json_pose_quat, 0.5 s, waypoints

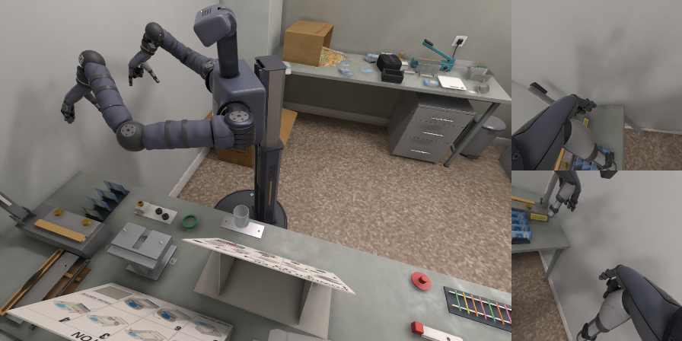R 401 -301 314, 0 0 -100, 100 0 0, 72, tips 15 -12 123, 15 105 124, 6 44 75, -10 40 66, -22 39 59. L 601 -86 304, 0 0 -100, -100 0 0, 96, tips 15 12 123, 21 -106 124, 4 -106 125, -13 -107 122, -28 -104 102. Base. Camera 201 859 811, -20 -67 -72, -96 28 0
{"right": {"position": [0.401, -0.301, 0.314], "rotation": [0.001, -0.708, -0.706, 0.000], "gripper": 0.072, "thumb": [0.015, -0.012, 0.123], "index": [0.015, 0.105, 0.124], "middle": [0.006, 0.044, 0.075], "ring": [-0.010, 0.040, 0.066], "little": [-0.022, 0.039, 0.059]}, "left": {"position": [0.601, -0.086, 0.304], "rotation": [0.000, 0.707, -0.707, -0.001], "gripper": 0.096, "thumb": [0.015, 0.012, 0.123], "index": [0.021, -0.106, 0.124], "middle": [0.004, -0.106, 0.125], "ring": [-0.013, -0.107, 0.122], "little": [-0.028, -0.104, 0.102]}, "base": [0.000, 0.000, 0.000]}

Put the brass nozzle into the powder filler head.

{"right": {"position": [0.401, -0.299, 0.315], "rotation": [0.000, -0.708, -0.706, 0.000], "index": [0.015, 0.106, 0.124], "middle": [0.006, 0.043, 0.075], "little": [-0.021, 0.039, 0.059]}, "left": {"position": [0.601, -0.084, 0.305], "rotation": [0.000, 0.707, -0.707, 0.000]}, "base": [0.000, 0.000, 0.155]}
